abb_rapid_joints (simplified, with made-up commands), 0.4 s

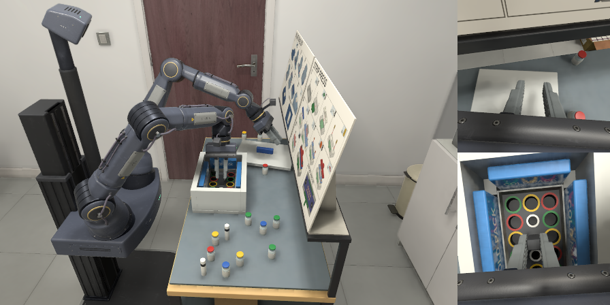R joints -31 45 14 78 -36 88 143, 454 1 87, 0 -30 -95, -100 -1 0, 18. L joints -2 32 0 79 -13 29 -11, 676 212 124, 65 -17 -74, -25 -97 0, 27. Torso joints 432. Base. Camera 559 -954 774, -7 85 -52, 100 7 -2
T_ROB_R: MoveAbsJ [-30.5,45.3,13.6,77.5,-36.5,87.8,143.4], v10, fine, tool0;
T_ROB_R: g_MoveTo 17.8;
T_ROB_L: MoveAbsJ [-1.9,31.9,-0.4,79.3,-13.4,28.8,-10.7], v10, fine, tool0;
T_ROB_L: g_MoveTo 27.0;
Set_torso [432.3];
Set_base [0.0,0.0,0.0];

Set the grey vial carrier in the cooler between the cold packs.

T_ROB_R: MoveAbsJ [-30.5,45.4,13.5,77.5,-36.5,87.7,143.4], v10, fine, tool0;
T_ROB_R: g_MoveTo 32.8;
T_ROB_L: MoveAbsJ [-1.9,31.8,-0.5,79.7,-13.6,28.1,-10.7], v10, fine, tool0;
T_ROB_L: g_MoveTo 36.0;
Set_base [0.0,-0.1,0.0];
